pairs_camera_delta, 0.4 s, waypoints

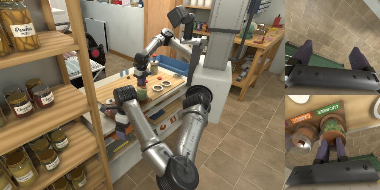R -7 -92 1193, -1 83 56, 77 -35 53, 21. L -67 147 740, 0 83 56, 38 -51 77, 94. Base. Camera 756, 0 -83 -56

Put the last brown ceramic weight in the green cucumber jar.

R: position x=+4 y=+3 z=-5 rotation rx=-0.2 ry=+0.0 rz=-0.1 grip=-12 | L: position x=+0 y=+0 z=+0 | base forward=+0 left=+0 turn_left=+0.0
